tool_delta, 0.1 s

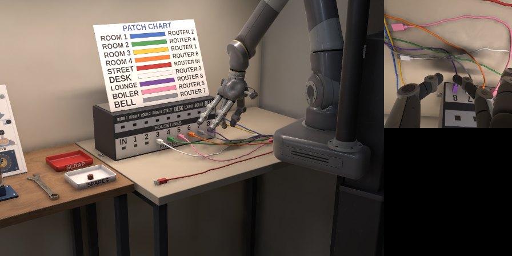R 138 520 1761, -13 99 10, -74 -3 -67, 21, tips 0 -23 176, 30 123 158, 0 21 178, -30 124 158. Base. Camera 604, 0 29 96, 100 0 0

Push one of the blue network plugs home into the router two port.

R499447498501502499501t500500500i500502498m500500500r500500500 B500500500
